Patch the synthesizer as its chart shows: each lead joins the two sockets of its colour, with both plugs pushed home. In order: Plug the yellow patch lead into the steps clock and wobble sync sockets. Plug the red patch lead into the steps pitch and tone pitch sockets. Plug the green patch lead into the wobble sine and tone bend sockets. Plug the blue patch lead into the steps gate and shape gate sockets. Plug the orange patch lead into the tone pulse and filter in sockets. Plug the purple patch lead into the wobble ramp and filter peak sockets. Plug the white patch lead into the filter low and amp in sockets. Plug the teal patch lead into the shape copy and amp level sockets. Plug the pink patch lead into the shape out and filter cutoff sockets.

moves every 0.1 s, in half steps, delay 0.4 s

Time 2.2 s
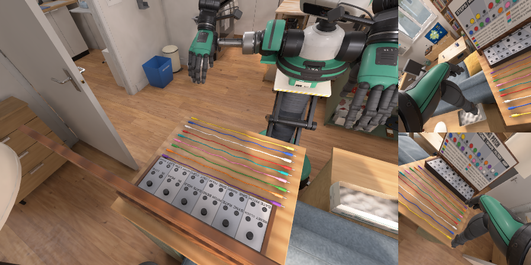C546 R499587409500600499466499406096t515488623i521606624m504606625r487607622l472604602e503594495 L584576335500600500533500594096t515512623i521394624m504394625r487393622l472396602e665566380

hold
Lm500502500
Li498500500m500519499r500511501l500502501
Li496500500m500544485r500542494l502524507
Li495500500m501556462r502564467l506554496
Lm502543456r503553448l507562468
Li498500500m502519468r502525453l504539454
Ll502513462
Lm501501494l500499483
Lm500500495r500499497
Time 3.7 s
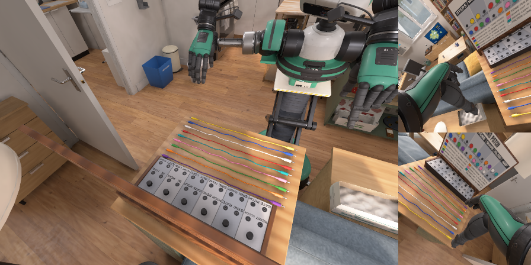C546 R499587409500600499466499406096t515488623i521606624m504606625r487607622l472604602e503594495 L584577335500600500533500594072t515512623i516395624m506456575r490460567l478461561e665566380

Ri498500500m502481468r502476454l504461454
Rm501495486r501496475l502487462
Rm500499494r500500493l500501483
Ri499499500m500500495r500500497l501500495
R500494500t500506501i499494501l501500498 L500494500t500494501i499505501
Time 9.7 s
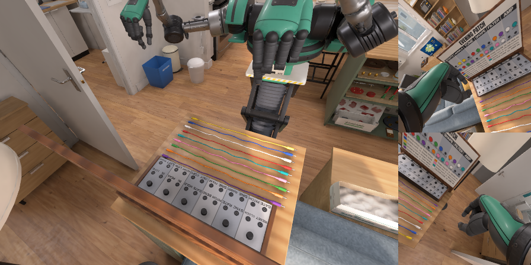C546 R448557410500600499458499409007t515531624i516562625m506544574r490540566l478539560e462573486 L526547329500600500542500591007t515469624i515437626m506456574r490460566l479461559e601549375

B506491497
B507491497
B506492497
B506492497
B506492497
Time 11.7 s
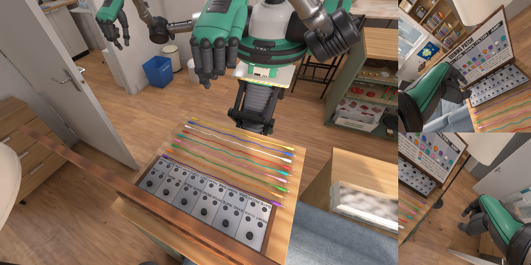C546 R428557412500600499455499411007t515531624i516562625m506544574r490540566l478539560e444573488 L502547328500600500545500589007t515469624i515437626m506456574r490460566l479461559e579549371

hold
hold
hold
hold
hold
hold
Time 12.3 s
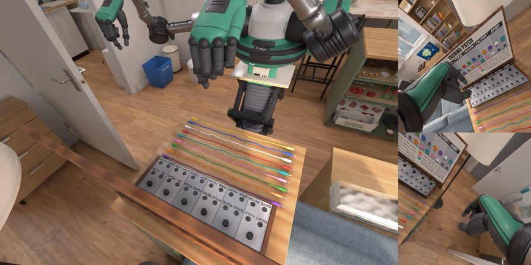C546 R428557413500600499454499411007t515531624i516562625m506544574r490540566l478539560e444573488 L502547329500600500545500589007t515469624i515437626m506456574r490460566l479461559e578549371

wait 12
R500506494502500501500
R499526480505502504500
R501550461510502506500e501526470
R507574442513502510500e505542452
R513596427516504513500e510554444
R524612421517504518500e519564439
R540620419517500522500e529574436
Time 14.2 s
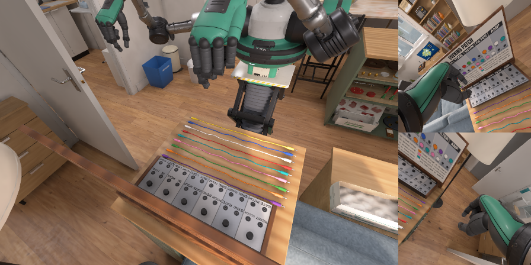C546 R427559411499600501454500411007t515531624i516562625m506544574r490540566l478539560e444574487 L502547329500600500545500589007t515469624i515437626m506456574r490460566l479461559e578549371

R555622423514498523500e537578437
R570614429510498524500e545582443
R580602438506496522500e554580449
R583586450502496520500e559574457
R579570461499496517500e559564468
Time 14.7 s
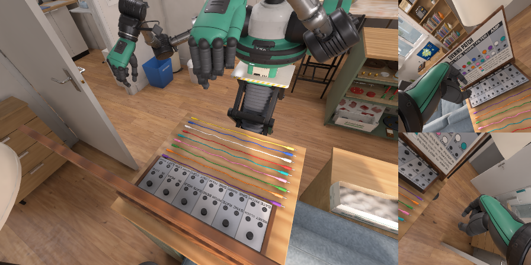C546 R433589390484597518451508413007t515531624i516562625m506544574r490540566l478539560e450593468 L502547328500600500545500589007t515469624i515437626m506456574r490460566l479461559e578549371

R570550473498496514500e550550478
R553532481498498510500e539536484
R534520490498498506500e525524491
R517508496
hold
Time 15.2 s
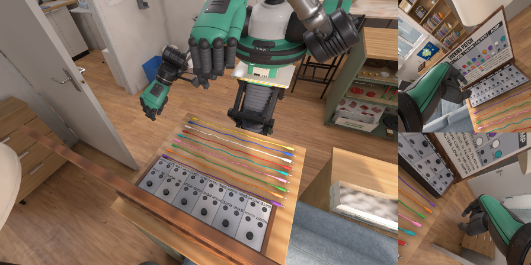C546 R451612376468592521452504412007t515531624i516562625m506544574r490540566l478539560e462609459 L502547328500600500545500589007t515469624i515437626m506456574r490460566l479461559e578549371

hold
hold
hold
L503502499
L505512493
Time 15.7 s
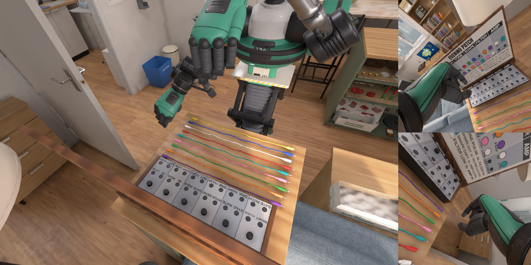C546 R459617373463591520454500411007t515531624i516562625m506544574r490540566l478539560e468615456 L502547329500600500545500589007t515469624i515437626m506456574r490460566l479461559e578549371

L510528487499502497500
R500500500 L517548479498502495500e511540483
L527564472499502493500e518562482
L535580469498502490500e523576481
L545590469496502490500e534580480
L555604471496502490500e542594483
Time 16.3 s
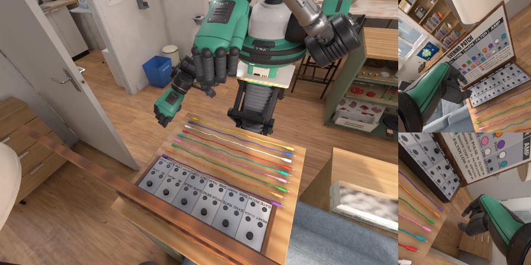C546 R459617374463591520454500411007t515531624i516562625m506544574r490540566l478539560e468615456 L504553326502600499546500589007t515469624i515437626m506456574r490460566l479461559e580555369

L565608475495502487500e547600491
L573612480493500484500e552602500
L579608487492498484500e559600509
L584604496492498484500e564596518
L586594505492500484500e565588525
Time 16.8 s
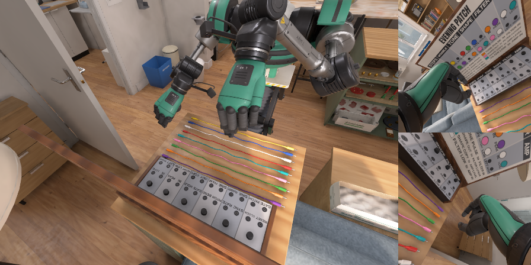C546 R459617373463591520454500411007t515531624i516562625m506544574r490540566l478539560e468615456 L516575318510599495547500588007t515469624i515437626m506456574r490460566l479461559e587573365

L585584514492500484500e564578529
L579572518492498484500e561566532
L570558520492498484500e552552530
L559544520493500484500e545540527
L547532517496500488500e536528523
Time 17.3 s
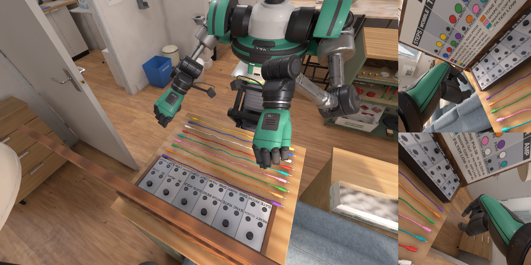C546 R459617373463591520454500411007t515531624i516562625m506544574r490540566l478539560e468615456 L539603316524596487547500588007t515469624i515437626m506456574r490460566l479461559e604600368

L533522514497500492500e525518517
L518510509498500495500e513510510
L507504503
hold
hold
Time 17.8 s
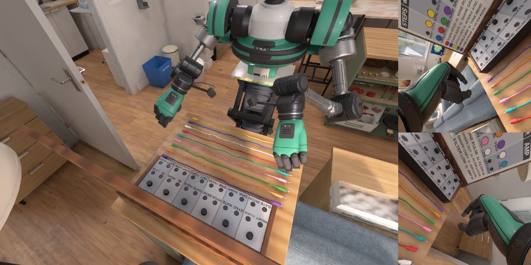C546 R459617373463591520454500411007t515531624i516562625m506544574r490540566l478539560e468615456 L556616321536591481547500588007t515469624i515437626m506456574r490460566l479461559e618613376

hold
R504506510 L504506510
R511514520501500503500 L511514522499500497500
R519524534 L518522535497500497500
R523532544502500505500 L521532548498500495500
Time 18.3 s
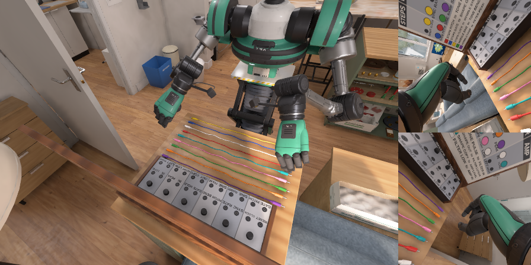C546 R459617373463591520454500411007t515531624i516562625m506544574r490540566l478539560e468615456 L557617322537591480547500588007t515469624i515437626m506456574r490460566l479461559e620615377

R530542558504500506500 L529542562499498493500
R537548567504502506500 L536548571497498492500
R539552572505502509500 L537550574497500492500
R539552572505500509500 L536552575497500492500
R539552572506500507500 L536552575497500492500
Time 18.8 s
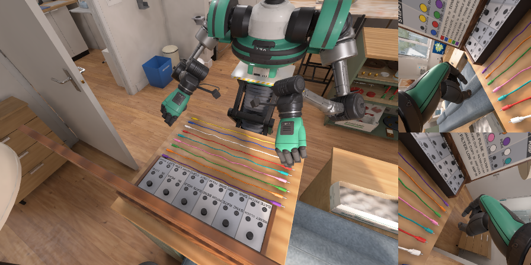C546 R463623381460589521454500411007t515531624i516562625m506544574r490540566l478539560e468618463 L561623330540589479547500588007t515469624i515437626m506456574r490460566l479461559e625618381

R536552569504500506500 L535550573497500492500
R529542555504500506500 L529542560499500493500
R521530539 L522530541499498493500e525498517
R511516520 L511516522
R504504506502502501500
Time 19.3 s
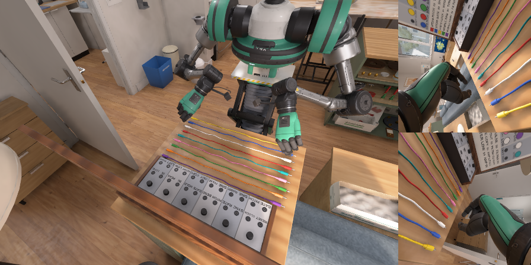C546 R474639403453585524454499411007t515531624i516562625m506544574r490540566l478539560e469623484 L573638352546585475547501588007t515469624i515437626m506456574r490460566l479461559e642623394

hold
hold
R504504506502500505500 L504504506495500496500
R507508516504500512500 L507508516491500490500
R512514524505500519500 L511514526487500484500
